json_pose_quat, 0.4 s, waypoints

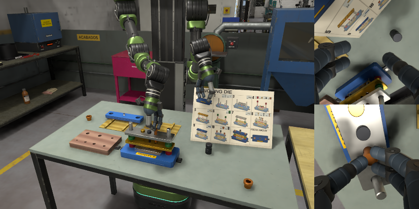R 660 153 1039, -12 3 -99, -97 21 13, 3, tips 0 -7 144, 12 13 147, -12 13 147. L 460 339 1124, 0 0 -100, 77 64 0, 41, tips 0 29 145, 12 -28 146, -12 -29 147. Base. Camera 1504 453 1540, -87 -29 -40, -31 95 -2
{"right": {"position": [0.660, 0.153, 1.039], "rotation": [0.038, 0.626, -0.778, -0.050], "gripper": 0.003, "thumb": [0.000, -0.007, 0.144], "index": [0.012, 0.013, 0.147], "middle": [-0.012, 0.013, 0.147]}, "left": {"position": [0.460, 0.339, 1.124], "rotation": [0.000, -0.422, -0.907, 0.000], "gripper": 0.041, "thumb": [0.000, 0.029, 0.145], "index": [0.012, -0.028, 0.146], "middle": [-0.012, -0.029, 0.147]}, "base": [0.000, 0.000, 0.000]}

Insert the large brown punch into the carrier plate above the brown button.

{"right": {"position": [0.658, 0.151, 1.019], "rotation": [0.041, 0.625, -0.778, -0.048], "gripper": 0.000, "thumb": [0.000, 0.004, 0.139], "index": [0.012, -0.003, 0.141], "middle": [-0.012, 0.000, 0.142]}, "left": {"position": [0.461, 0.340, 1.123], "rotation": [0.001, -0.422, -0.907, 0.000]}}
